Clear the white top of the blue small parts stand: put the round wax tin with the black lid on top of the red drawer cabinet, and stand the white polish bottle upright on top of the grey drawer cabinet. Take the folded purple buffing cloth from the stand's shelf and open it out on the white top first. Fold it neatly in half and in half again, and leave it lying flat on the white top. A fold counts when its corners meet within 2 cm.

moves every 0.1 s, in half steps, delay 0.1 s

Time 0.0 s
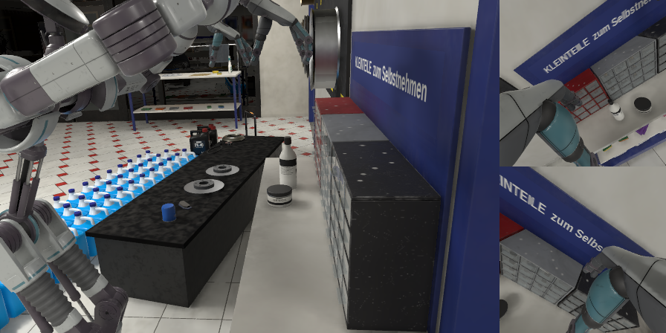C518 R519516541500600499600500491119t521486652i530630654m506630655e448497442 L478525663499600500401499510119t521514652i530370654m506370654e377538717

hold
L503508490
L511522473
L520542452500500498500
L528556435500500496500
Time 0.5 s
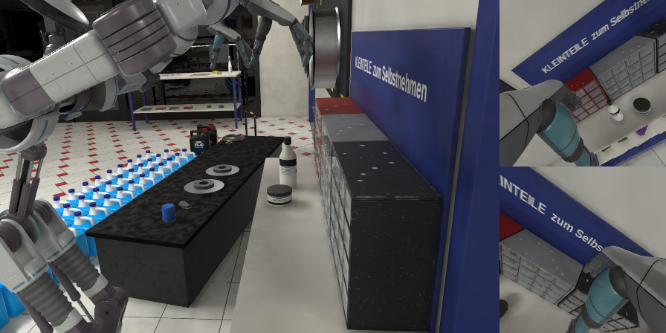C518 R519516541500600499600500491119t521486652i530630654m506630655e448497442 L481530656500600500401500510119t521514652i530370654m506370654e377536717

L531566423498500496500
L534568419498500496500
L534570417499500494500
L534570415499500494500
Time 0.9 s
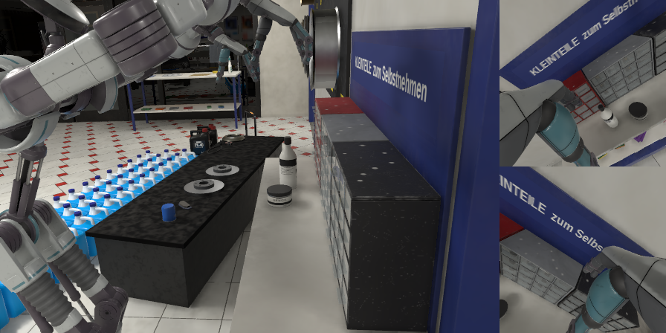C518 R519516541500600499600500491119t521486652i530630654m506630655e448497442 L487542642502600501400502510119t521514652i530370654m506370654e375521716

L536572416499500494500
L536572416497500494500e540396469
L536574416e557412462
L536572418497500494500e572422454
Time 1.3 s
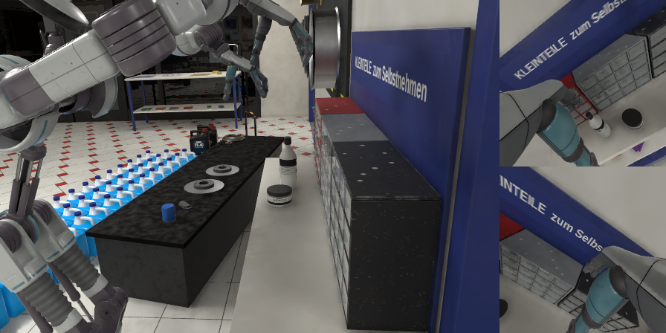C518 R519516541500600499600500491119t521486652i530630654m506630655e448498442 L493557626504600500401504510119t521514652i530370654m506370654e382496710

L538574420e582432451
L537578422497502494500
L537584428
L538588436
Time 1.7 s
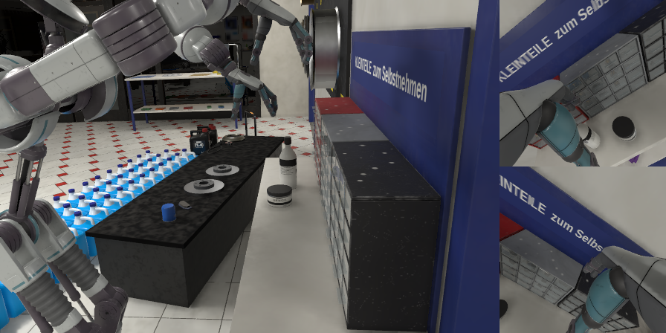C518 R519516541500600499600500491119t521486652i530630654m506630655e448497442 L501572610507600500401507510119t521514652i530370654m506370654e400484699

L543592445498500496500
L544598455
L543602463
L542604469
